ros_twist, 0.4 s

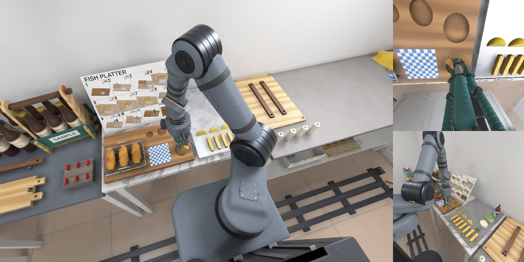R 427 105 57, 0 -1 -100, 71 -71 0, 25. Base. Camera 7 149 802, 53 -15 -84, -27 -96 0

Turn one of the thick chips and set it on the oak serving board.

twist: {linear: {x: 0.023, y: 0.134, z: 0.009}, angular: {x: 0.01, y: -0.01, z: 1.09}}
gripper: {position: 0.021}
cmd_vel: {linear: {x: 0.000, y: 0.000}, angular: {z: 0.000}}
